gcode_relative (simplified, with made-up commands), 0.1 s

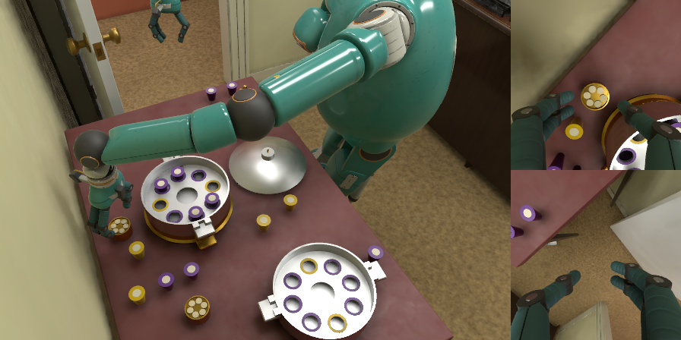R 581 -123 941, 0 2 -100, 100 -6 0, 42, tips 0 -31 145, 12 29 147, -12 29 147. L 560 516 871, 8 -3 -100, -27 -96 1, 63, tips 0 41 146, 12 -39 147, -12 -39 147. Base. Camera 175 1037 1680, 8 -65 -75, -99 -12 0

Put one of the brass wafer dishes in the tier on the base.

T2 G91 G1 X0.1 Y-0.1 Z-1.4 A0.0 B0.0 C0.0 S63.2
